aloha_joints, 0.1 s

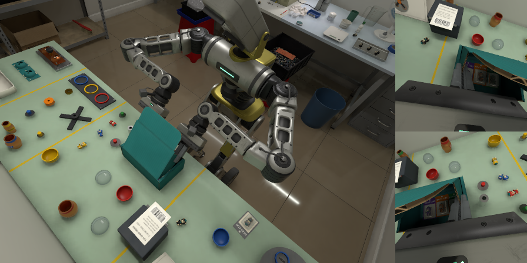R joints 77 38 -82 127 -145 90 82, 474 -96 121, 73 4 -68, 5 -100 -1, 2. L joints 86 34 -90 127 -141 95 96, 462 95 122, 73 5 -68, 8 -100 2, 2. Torso joints 331. Base. Camera 751 366 833, -49 -34 -80, -70 70 13
[1.498, 0.598, -1.575, 2.225, -2.464, 1.664, 1.678, 0.02, 1.349, 0.669, -1.424, 2.219, -2.524, 1.571, 1.436, 0.02, 0.331, 0.000, 0.000, 0.000]

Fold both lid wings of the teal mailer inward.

[1.490, 0.593, -1.614, 2.250, -2.539, 1.676, 1.714, 0.00, 1.330, 0.675, -1.444, 2.244, -2.592, 1.567, 1.462, 0.00, 0.331, 0.000, 0.000, 0.000]
